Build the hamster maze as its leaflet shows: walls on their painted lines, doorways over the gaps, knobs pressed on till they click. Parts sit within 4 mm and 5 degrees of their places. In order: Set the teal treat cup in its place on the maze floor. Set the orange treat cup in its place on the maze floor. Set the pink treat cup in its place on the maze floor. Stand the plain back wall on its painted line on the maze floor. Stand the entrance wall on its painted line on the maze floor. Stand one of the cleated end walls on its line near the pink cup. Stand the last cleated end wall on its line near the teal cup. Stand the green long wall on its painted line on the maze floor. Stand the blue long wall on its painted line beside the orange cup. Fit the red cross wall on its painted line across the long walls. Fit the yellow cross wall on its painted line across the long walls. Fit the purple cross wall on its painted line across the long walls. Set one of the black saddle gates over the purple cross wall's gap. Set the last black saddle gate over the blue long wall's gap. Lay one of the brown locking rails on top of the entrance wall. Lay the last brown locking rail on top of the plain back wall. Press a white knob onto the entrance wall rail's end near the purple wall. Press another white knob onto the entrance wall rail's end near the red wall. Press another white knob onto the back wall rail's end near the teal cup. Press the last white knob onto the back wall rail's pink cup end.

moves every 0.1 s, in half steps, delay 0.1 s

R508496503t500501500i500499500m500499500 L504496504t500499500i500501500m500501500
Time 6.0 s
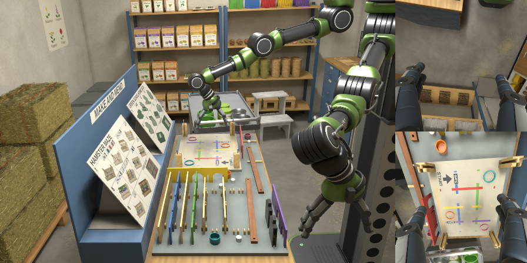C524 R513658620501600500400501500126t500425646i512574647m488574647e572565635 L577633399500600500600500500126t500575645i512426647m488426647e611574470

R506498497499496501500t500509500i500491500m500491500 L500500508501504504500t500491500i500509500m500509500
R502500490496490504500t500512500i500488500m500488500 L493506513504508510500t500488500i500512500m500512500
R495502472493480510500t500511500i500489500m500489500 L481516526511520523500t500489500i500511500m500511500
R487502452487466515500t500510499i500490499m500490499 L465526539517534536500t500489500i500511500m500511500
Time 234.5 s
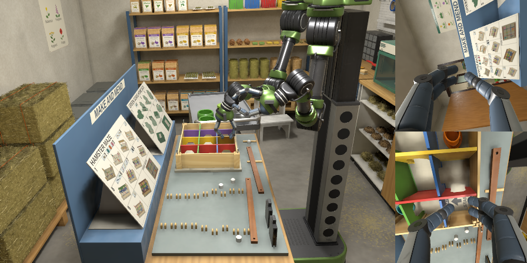C524 R530674622508600500600492498025t500479645i512520647m488521647e601632684 L533599532401500515495594467012t500515645i512486647m488486647e620640585

L503498503 B500501500
B499504500
B498509500
B497515500
B496521500
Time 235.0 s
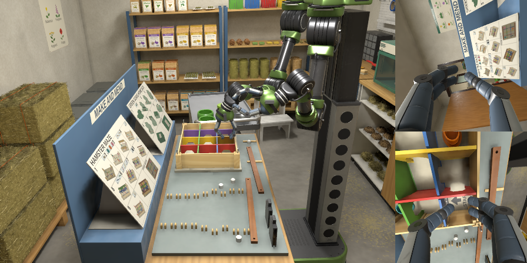C524 R530674621508600500600492498025t500479645i512520647m488521647e602632682 L533599531401501515496594467012t500515645i512486647m488486647e621640584

B495526500
B494531500
B494536500
R501498501 B493540500
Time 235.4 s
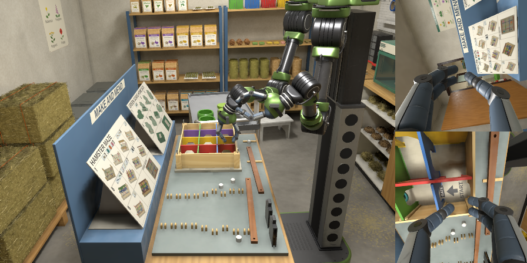C524 R533674607508600500600492498025t500479645i512520647m488521647e604632668 L536599518401500515495594467012t500515645i512486647m488486647e624640569

B492544500
B490549500
B490552499
B489555499
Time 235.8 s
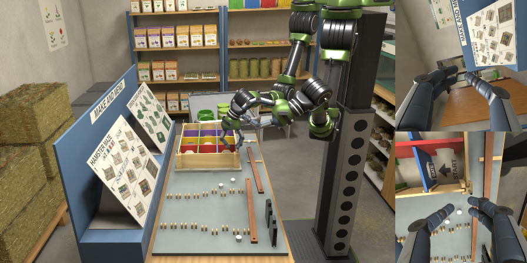C524 R536674591508600500600492498025t500479645i512520647m488521647e607632653 L539599501401501515496594467012t500515645i512486647m488486647e626640554

B489558500
B489560500
B489561500
B488562500
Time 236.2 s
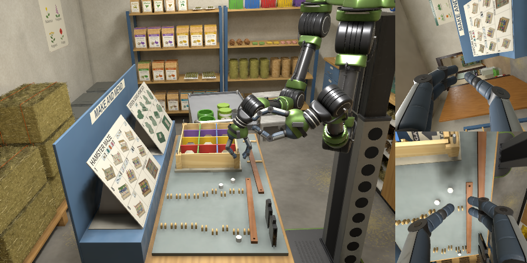C524 R542674563508600500600492497025t500479645i512520647m488521647e613632622 L544599473401500515495594467012t500515645i512486647m488486647e632640523

B488563500
B488563500
B488562500
B488561500
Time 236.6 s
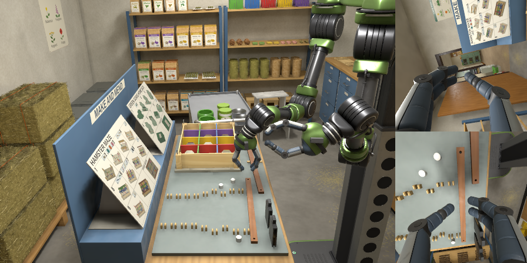C524 R546674539508600500600492497025t500479645i512520647m488521647e617632602 L549599450401500515495594467012t500515645i512486647m488486647e636640503

B489560499
B489558499
B489555500
B490552500
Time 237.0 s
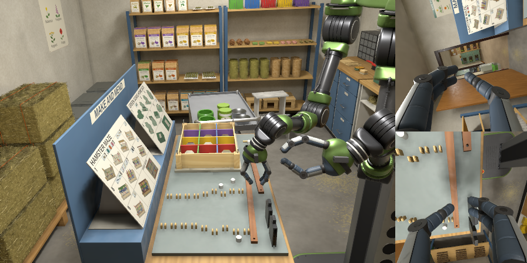C524 R552674511508600500600492497025t500479645i512520647m488521647e624632570 L554599421401500515495594467012t500515645i512486647m488486647e643640471

B491549500
B492545500
B492540500
B493535500
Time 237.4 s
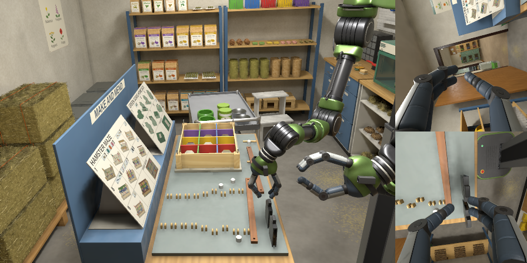C524 R556674492508600500600492497025t500479645i512520647m488521647e627632555 L558599402401500515495594467012t500515645i512486647m488486647e646640456

B494531500
B495526500
B496521500
B497515500
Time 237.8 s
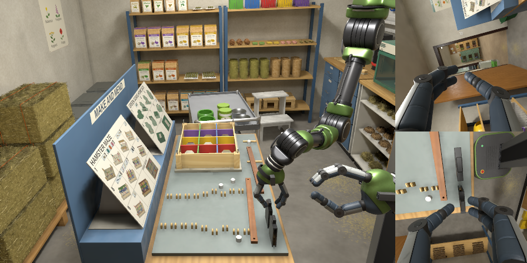C524 R558674479508600500600492497025t500479645i512520647m488521647e630632541 L561599389401500515495594467012t500515645i512486647m488486647e648640442

B498509500
hold
hold
hold
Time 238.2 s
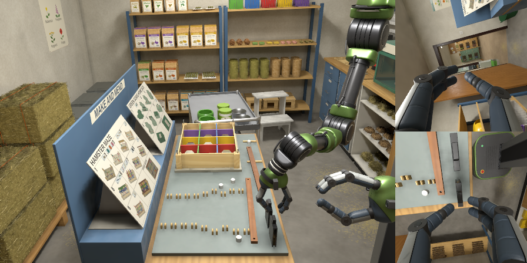C524 R559674474508600500600492497025t500479645i512520647m488521647e631632537 L562599384401500515495594467012t500515645i512486647m488486647e649640438

hold
hold
hold
R503510500
